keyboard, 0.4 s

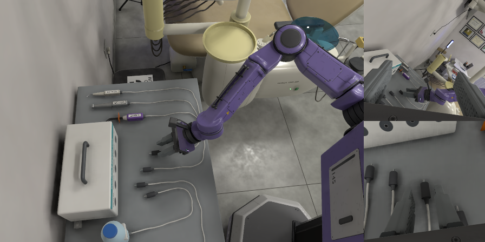R -47 891 387, -74 67 -10, -14 0 99, 32. L 17 522 10, -46 7 88, 78 -44 44, 94. Camera 931, 2 87 49, 100 -2 0

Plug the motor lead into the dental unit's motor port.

R> a13 f13 s1
